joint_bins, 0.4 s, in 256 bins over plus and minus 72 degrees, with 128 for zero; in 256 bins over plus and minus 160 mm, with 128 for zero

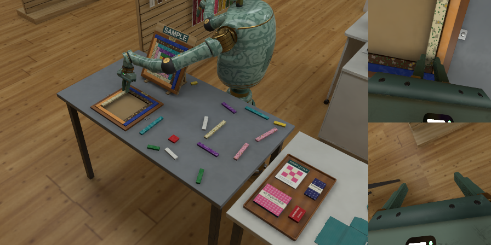R joints 60 -5 56 100 96 129 91, 492 -516 154, 33 -19 -93, -43 -90 3, 110. L joints 68 40 -64 57 83 -100 -59, 592 443 35, 7 28 -96, 97 -26 0, 20. Torso joints 333. Base. Camera -471 1832 1313, 32 -67 -67, -90 -43 0

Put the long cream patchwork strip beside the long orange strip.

128 128 128 128 128 128 128 255 129 125 129 122 128 130 122 26 128 128 128 128
